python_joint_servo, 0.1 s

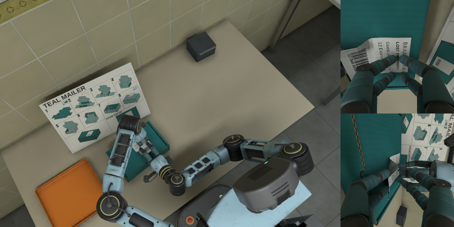R joints 41 -11 -81 91 -27 -94 75, 463 155 115, 92 6 -38, 38 3 93, 31, tips 17 -20 130, 19 28 131, -19 28 133, -19 -24 131. L joints 87 36 -89 85 89 -82 -128, 543 143 97, 6 -11 -99, 100 7 5, 4, tips 19 11 131, 19 -9 131, -19 -10 131, -19 11 131. Torso joints 628. Base. Camera 110 271 1331, 33 -23 -92, -58 -81 -1
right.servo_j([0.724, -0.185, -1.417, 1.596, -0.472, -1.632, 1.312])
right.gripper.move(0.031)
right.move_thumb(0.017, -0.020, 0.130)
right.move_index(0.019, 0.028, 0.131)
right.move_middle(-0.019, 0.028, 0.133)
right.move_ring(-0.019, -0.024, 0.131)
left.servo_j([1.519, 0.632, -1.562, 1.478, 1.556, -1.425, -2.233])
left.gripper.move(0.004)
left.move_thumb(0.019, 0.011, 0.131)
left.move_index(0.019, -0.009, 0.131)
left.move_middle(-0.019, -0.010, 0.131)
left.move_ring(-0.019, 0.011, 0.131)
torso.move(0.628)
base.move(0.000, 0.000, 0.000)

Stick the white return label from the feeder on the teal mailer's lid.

right.servo_j([0.718, -0.183, -1.424, 1.617, -0.479, -1.647, 1.310])
right.gripper.move(0.027)
right.move_thumb(0.019, -0.015, 0.131)
right.move_middle(-0.019, 0.027, 0.133)
right.move_ring(-0.019, -0.028, 0.131)
left.servo_j([1.504, 0.637, -1.565, 1.476, 1.554, -1.405, -2.242])
left.gripper.move(0.017)
left.move_thumb(0.019, 0.014, 0.132)
left.move_index(0.019, -0.020, 0.135)
left.move_middle(-0.019, -0.011, 0.131)
